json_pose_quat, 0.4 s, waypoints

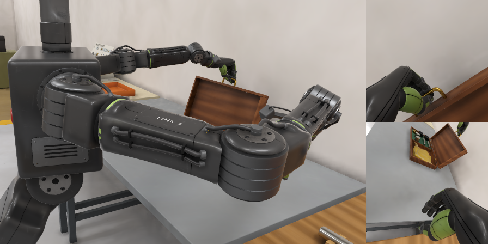R 530 -181 166, -1 -1 -100, 28 96 -1, 21, tips 15 29 124, 21 65 126, 4 65 126, -13 64 122, -28 67 109. L 731 491 265, 48 11 -87, -85 -18 -49, 0, tips 15 -42 123, 20 -49 124, 4 -47 122, -13 -48 122, -29 -53 109. Base. Camera 21 -828 522, 33 90 -29, 94 -34 4
{"right": {"position": [0.530, -0.181, 0.166], "rotation": [0.004, -0.141, -0.990, 0.003], "gripper": 0.021, "thumb": [0.015, 0.029, 0.124], "index": [0.021, 0.065, 0.126], "middle": [0.004, 0.065, 0.126], "ring": [-0.013, 0.064, 0.122], "little": [-0.028, 0.067, 0.109]}, "left": {"position": [0.731, 0.491, 0.265], "rotation": [0.200, -0.753, 0.607, -0.158], "gripper": 0.000, "thumb": [0.015, -0.042, 0.123], "index": [0.020, -0.049, 0.124], "middle": [0.004, -0.047, 0.122], "ring": [-0.013, -0.048, 0.122], "little": [-0.029, -0.053, 0.109]}, "base": [0.000, 0.000, 0.000]}

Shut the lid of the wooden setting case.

{"right": {"thumb": [0.015, 0.029, 0.125], "index": [0.020, 0.065, 0.126]}, "left": {"position": [0.679, 0.478, 0.281], "rotation": [0.199, -0.755, 0.604, -0.159], "thumb": [0.020, -0.077, 0.103], "index": [0.019, -0.029, 0.114], "middle": [0.005, -0.042, 0.119], "ring": [-0.011, -0.043, 0.119], "little": [-0.026, -0.050, 0.108]}}
